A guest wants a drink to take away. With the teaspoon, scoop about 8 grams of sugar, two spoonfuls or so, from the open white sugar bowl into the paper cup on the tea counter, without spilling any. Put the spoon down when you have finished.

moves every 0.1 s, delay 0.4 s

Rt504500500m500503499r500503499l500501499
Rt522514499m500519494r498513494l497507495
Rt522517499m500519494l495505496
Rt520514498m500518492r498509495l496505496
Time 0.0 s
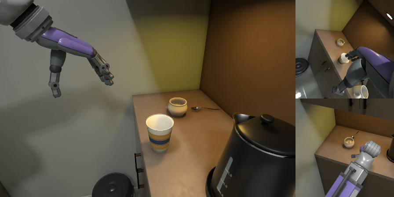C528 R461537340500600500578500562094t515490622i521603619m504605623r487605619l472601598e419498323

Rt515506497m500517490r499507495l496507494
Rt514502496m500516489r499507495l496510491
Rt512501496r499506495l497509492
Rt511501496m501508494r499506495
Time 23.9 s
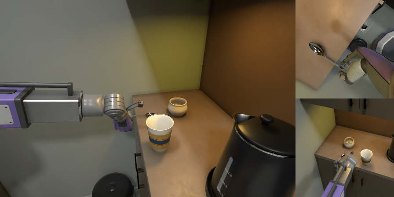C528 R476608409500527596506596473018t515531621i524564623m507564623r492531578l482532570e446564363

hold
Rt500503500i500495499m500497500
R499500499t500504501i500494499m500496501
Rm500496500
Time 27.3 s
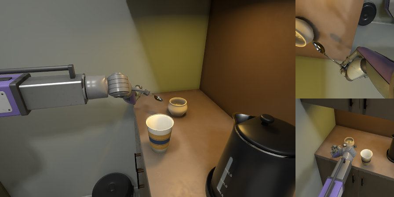C528 R490577422539496592472595516000t515541621i524552620m506552622r492528564l483531556e451550367

R522483506511512508500
R522485505511512508500
R524488504512513509500
R526490503512513509500
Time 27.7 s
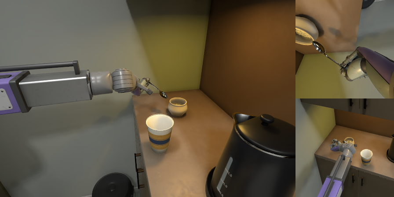C528 R499568426555488583465586536000t515541621i524552620m506552622r492528564l483531556e454548370

R525494503511512508500
R523497502509510507500
R518499501507508505500
R513499500505506503500
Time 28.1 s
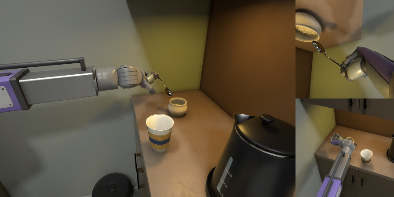C528 R510562428571484569462574556000t515541621i524552620m506552622r492528564l483531556e458547373

R507499499503503502500
hold
hold
hold
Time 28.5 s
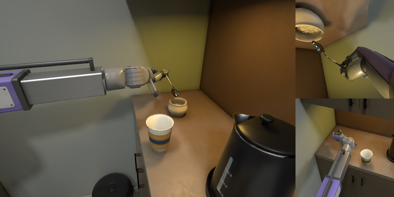C528 R520561429582484555464562570000t515541621i524552620m506552622r492528564l483531556e463548376

R500500499501498502500
R501503499502496504500
R502510499503495506500
R502517498505495506500
R503520497507497506500
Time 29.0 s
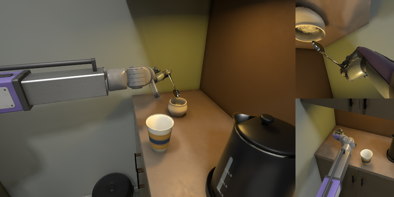C528 R522561429584484553465559573000t515541621i524552620m506552622r492528564l483531556e465548376

R503520497508499505500t500513495i497492497m500495498r499501499
R502518497507500504500
R501518497
R501517498497500498500
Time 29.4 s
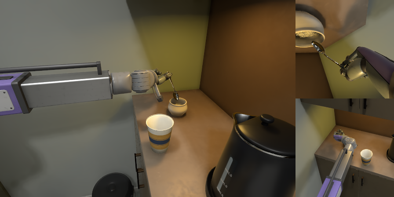C528 R523565429581488557456553573000t515541621i524552620m506552622r492528564l483531556e469552374

R501516499491500495500t501512495i499496498m500495497
R500513500487500493500t501510496i500497499m500496498
R500510501486500492500
R501509502485500491500
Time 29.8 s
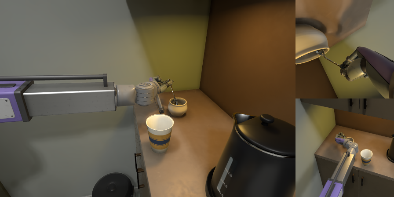C528 R525574428581488557453543577000t514540622i523550620m506552623r492528564l483531556e471562373

R501508502485500491500
R500507501485500492500
R499505500485500492500
R499500500487500493500
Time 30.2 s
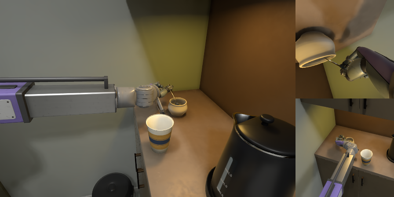C528 R525581428580489559459561567000t514540621i524551620m507553623r492529564l483531556e471563375

R498494501491500495500
R497487502495500497500
R496484502497500498500
R495489504495501497500
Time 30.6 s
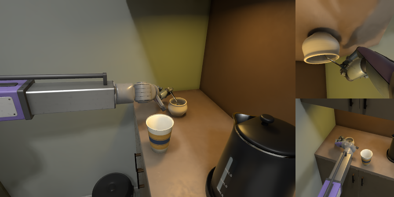C528 R525584429579492561466577554000t514540622i524551620m507553623r492529564l483531556e469561378

R494497506492501496500t502509497i498495498
R493504507489500494500
R493508507486500492500
R493510506485500491500
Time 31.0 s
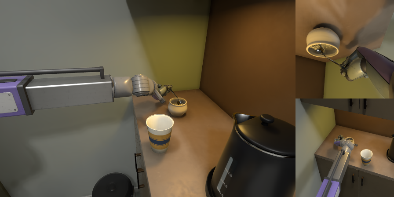C528 R524580430578493562471584546000t514540621i524551620m507553623r492529564l483531556e467556381

R494509506486500492500t501510496
R498508505487500493500t501509497
R500508505488500493500
R494507500488500493500
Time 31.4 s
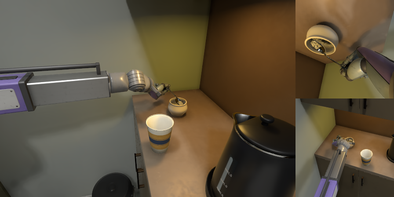C528 R522582433578496563481593530000t515540622i523551620m506552623r492529564l483531556e462555388

R488506495489501494500
R495505499489501494500
R505504505489500493500
R502503502489500493500
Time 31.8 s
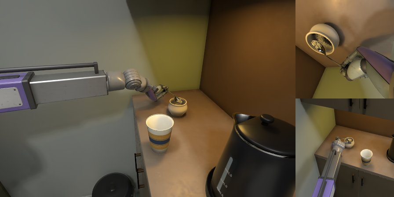C528 R521585435577499563490599514000t515540622i523552620m506552623r492529564l483531556e460556393

R492501495489500494500
R493500495491500495500
R501499499493500496500
R504500501
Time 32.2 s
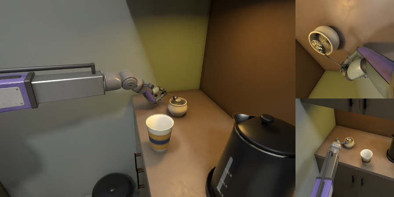C528 R520588435578501563500600498000t515540622i523552620m506552623r492529564l483531556e456558397

R502499500
hold
hold
hold
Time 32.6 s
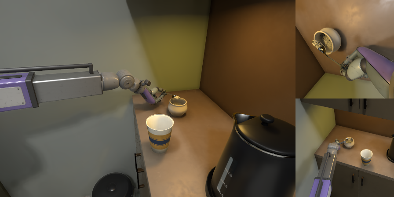C528 R519589435578504563508598484000t515540622i523552620m506552623r492529564l483531556e453558399

hold
hold
hold
hold
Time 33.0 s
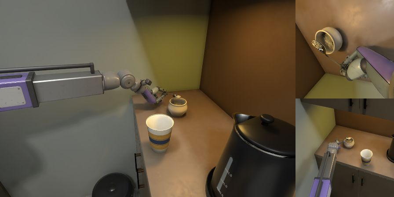C528 R519589435578504563508598484000t515540622i523552620m506552623r492529564l483531556e453558399

hold
R498498498
R498497496
R497496493500499500500
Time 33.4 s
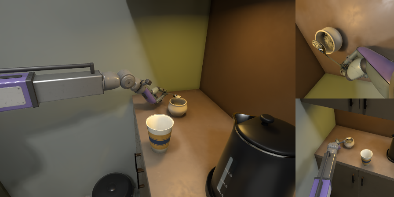C528 R519589435578504563508598484000t515540622i523552620m506552623r492529564l483531556e453558399

R495495490
R493493487500498500500
R492492485500498500500
R491491481501497501500
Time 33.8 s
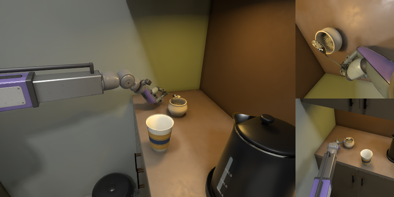C528 R519589434578504563508598484000t515540622i523552620m506552623r492529564l483531556e453558399

R490491479501497501500
R489490476501496500500
R487489475500496500500
R487488473500496501500
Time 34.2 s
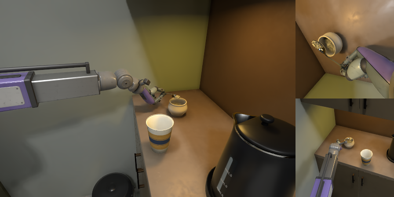C528 R516586429576504565508598484000t515540622i523552620m506552623r492529564l483531556e450555391

R487488475501496501500
R487489475501496500500
R486489475501496500500
R486489474501496501500
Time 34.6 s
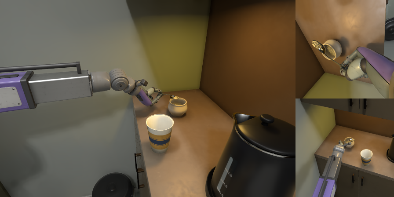C528 R511582419572504569508599485000t515540622i523552620m506552623r492529564l483531556e446551380

R487489474500496501500
R487489475500496501500
R486490476501496500500
R485491475501496500500
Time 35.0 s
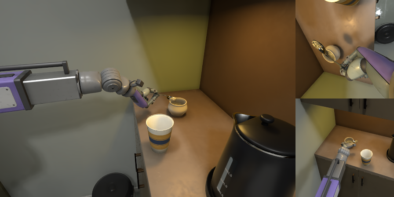C528 R506578410568504573508599487000t515540622i523552620m506552623r492529564l483531556e443549372

R485492475501496501500
R486494474500496501500
R486496475500496500500
R486498477501496500500
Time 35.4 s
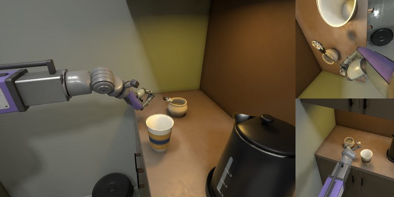C528 R500574398563504577508599488000t515540622i523552620m506552623r492529564l483531556e438544358

R487500478501497501500
R489502481500497501500
R490502484
R492503487500498500500
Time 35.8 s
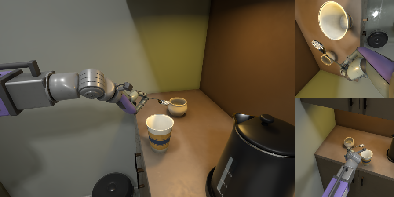C528 R495572389559505580507599489000t515540622i523552620m506552623r492529564l483531556e435543350

R494503490
R496502492500499500500
R497501495
hold
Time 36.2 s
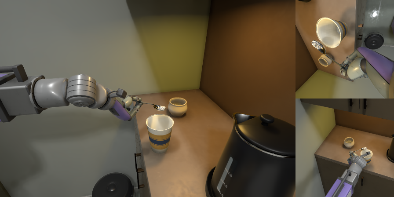C528 R490572381556505583507599490000t515540622i523552620m506552623r492529564l483531556e432544342

hold
hold
hold
hold
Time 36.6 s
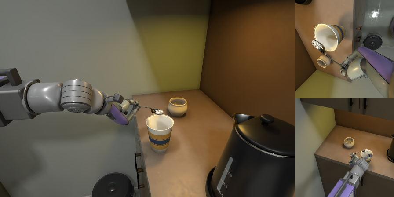C528 R488574377555504584507599490000t515540622i523552620m506552623r492529564l483531556e431545339

hold
R500500500
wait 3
R500497500504500503500
R500494499507500505500
R501491498511500508500
R501489498514500510500
R501488498516500512500t501510496i499495498m499495497
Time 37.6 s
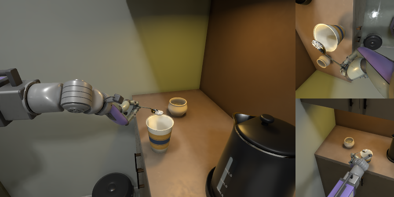C528 R488574377554504584505600492000t515540622i523552620m506552623r492529564l483531556e431545339

R501488499516500512500t501511495i498494498m499494497
R501489499516501512500t501513495
R501489499516501511500i498492497
R502490498516501510500t501513495
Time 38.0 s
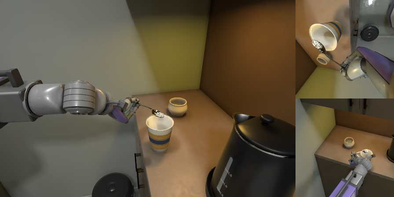C528 R489570377555497584493599508000t515540622i524552620m506552623r492529564l483531556e434544336

R503490497516503508500m500494497
R504492496517505507500
R504493495518506506500
R505494495517507505500
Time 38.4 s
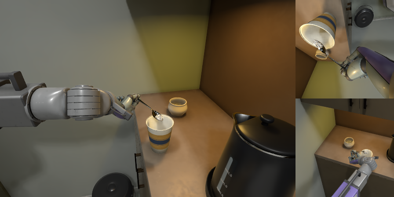C528 R489565377557488581476592530000t515541622i523552620m506552622r492529564l483531556e439544331

R505494495517508505500
R505494496517508505500
R505494495517509504500
R506494496516511503500
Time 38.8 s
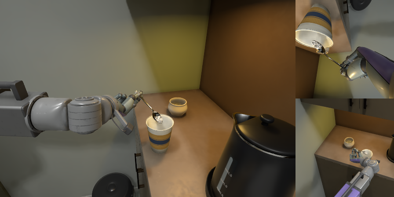C528 R492561375565476572470579554000t515541622i524551620m507552622r492529564l483531556e440548327

R506496496514513502500
R506496496513514502500
R505495496513514502500
R506495497514514502500
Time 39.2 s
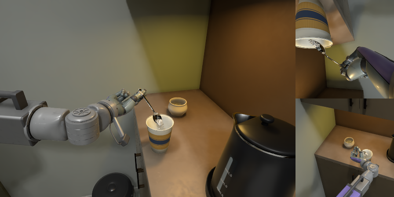C528 R494559372575465556473561575000t515541622i524551620m507552622r492529564l483531556e438554327

R506495497513514502500
R505496497510511502500
R503497498508508501500
R501498498504505501500
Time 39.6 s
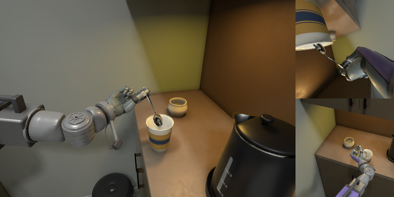C528 R498557370586459532488544589000t515541622i524551620m507552622r492529564l483531556e432558330

hold
R499499500500500500500
hold
hold
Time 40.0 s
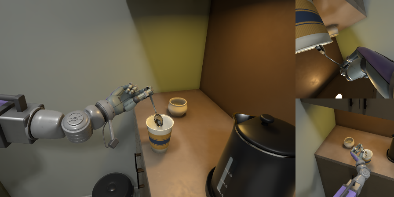C528 R500555368590459513500531595000t515541622i524551620m507552622r492529564l483531556e429561335

R499498500499499499500
R498496500497497499500
R497493501495493499500
R496491502493490499500
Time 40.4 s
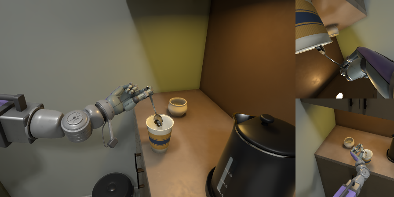C528 R500555368590459512501530595000t515541622i524551620m507552622r492529564l483531556e428561336

R496489502490488499500
R496487504489487499500
R500486510490488499500
R506485518492491500500t502514494
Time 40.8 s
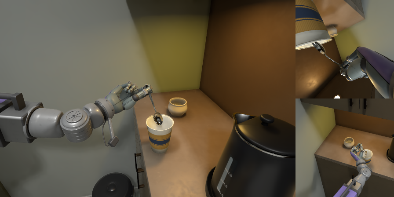C528 R499553369589458521495535593000t515541622i524551620m507552622r492529564l483531556e429559334

R513487528494496502500
R518492536496499504500
R522499541497501505500
R524506543497502505500
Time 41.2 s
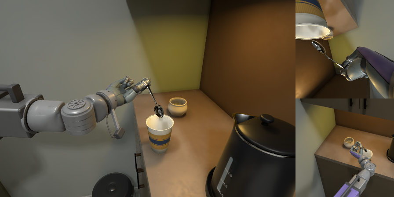C528 R498548373583462541480548585000t515541622i524551620m507552622r492529564l483531556e434551330

R525511543497503505500
R525514543498503505500
R524516543498503505500
R523516545498503505500
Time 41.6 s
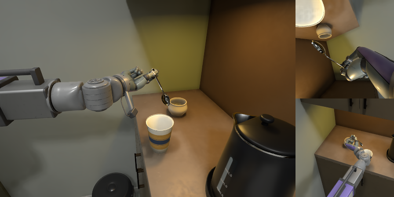C528 R506547388584469544476552582000t515541622i524551620m507552622r492529564l483531556e443545341

R522515546497503505500
R520513545498502504500
R516511542498502503500
R512510536499501503500
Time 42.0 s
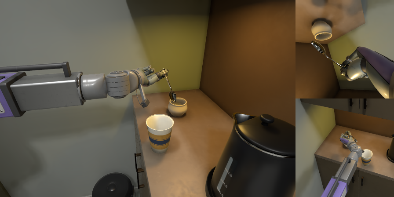C528 R517553406588477542476554581000t515541622i524551620m507552622r492529564l483531556e452546358

R508507526499501502500
R505504516
R501501507
R500499501
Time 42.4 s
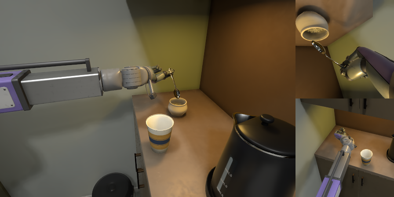C528 R525559427590483540475555580000t515541622i524551620m507552622r492529564l483531556e462549379

hold
hold
hold
hold
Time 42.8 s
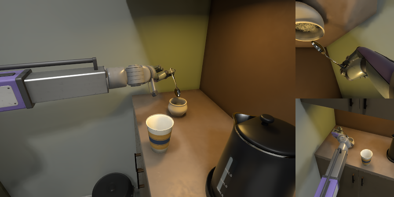C528 R527561431591484539475555580000t515541622i524551620m507552622r492529564l483531556e463549383

hold
R499499498
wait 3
R499503499502502502500
R499508498504503503500
R498515497506503502500
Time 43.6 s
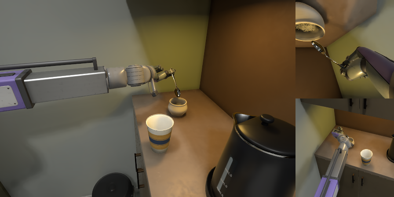C528 R527560431591484539475555580000t515541622i524551620m507552622r492529564l483531556e463549382

R498521497507502502500
R498522495509501503500
R499520494509500503500
R500517495
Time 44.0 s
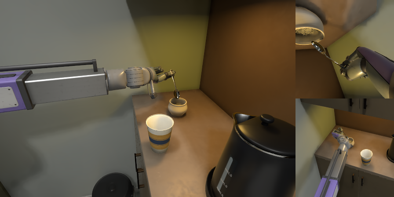C528 R527563430592485536476552582000t515541622i524551620m507552622r492529564l483531556e463551383

R499517497499500499500
R498515499492500497500
R498513500487500497500
R497511500484500496500
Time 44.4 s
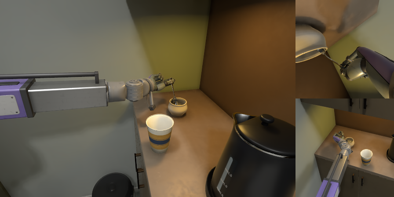C528 R527572428593485533475541588000t515541622i524551620m507552622r492529564l483531556e462561381

R497510499483500496500
R497509499483500496500
R497507499484499496500
R497506500484498496500
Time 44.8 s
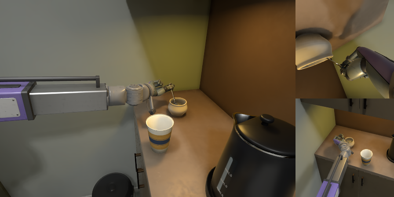C528 R526579428592485535477552582000t515541622i524551620m507552622r492529564l483531556e462565381

R497505501484497495500
R496503502484496495500
R495501502485495495500
R494498503487494496500
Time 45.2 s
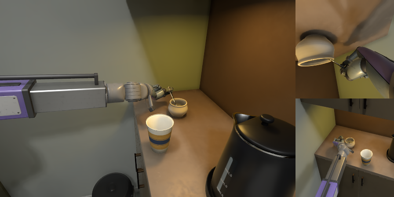C528 R525583428591488540481572567000t515541622i524551620m507552622r492529564l483531556e460564384

R494495504489494496500
R494493504490493497500t502509497i499496499m499496499
R494494505491493496500
R494498505490493495500m499496498
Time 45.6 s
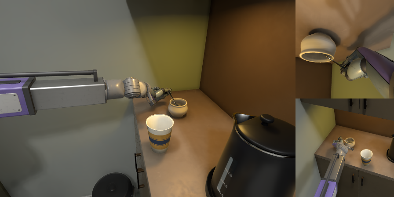C528 R523585430587490548483586548000t515541622i524551620m507552622r492529564l483531556e459561386

R495502505488494494500
R499505506487495494500
R501506506488497494500
R495506500489497494500
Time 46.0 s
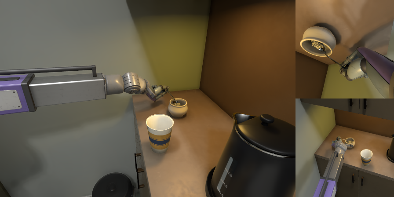C528 R521583432582493557485593533000t515540622i524552620m506552623r492529564l483531556e459557388

R489505494489497494500
R495504498489497493500
R505504505489498493500
R501503501490498494500t501510496i498495498m500498499
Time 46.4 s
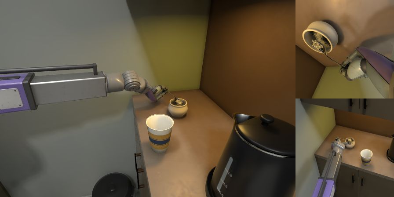C528 R520586435577497564492599515000t516540622i524552620m506552622r492529564l483531556e459557392

R491501493490498494500
R492500493491498495500
R500500499494499496500
R504500501497500498500
